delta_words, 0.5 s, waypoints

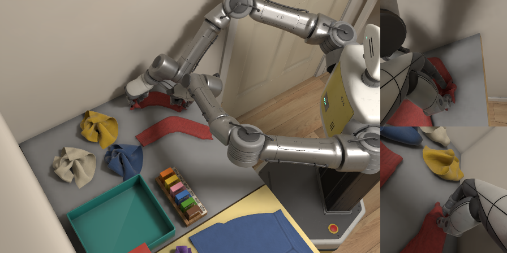R -130 1489 1024, -9 98 19, -91 -1 -41, 0, tips 18 45 132, 19 60 134, 7 49 68, -11 46 60. L 51 1490 1021, 0 100 0, 91 0 -43, 5, tips 16 -36 131, 18 -67 132, 7 -47 77, -11 -44 69. Base. Camera 1504, 5 85 52, 100 -6 0

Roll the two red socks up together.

R down 4 away 1 tipaway 0 open 1t501513495i502486494m500499500r500500500 L left 6 down 3 away 3 tipaway 0 close 5t501486498i502513498m500500494r500499495 B500500500
